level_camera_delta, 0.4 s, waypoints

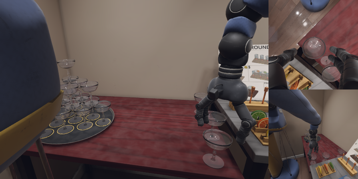R 275 306 450, 0 100 0, -52 0 85, 104, tips 0 -64 177, 15 62 178, -15 62 178. Camera 446, -1 34 94, 100 3 0

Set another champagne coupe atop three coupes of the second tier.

R498504500500500500499t500504500i500498500m500498500
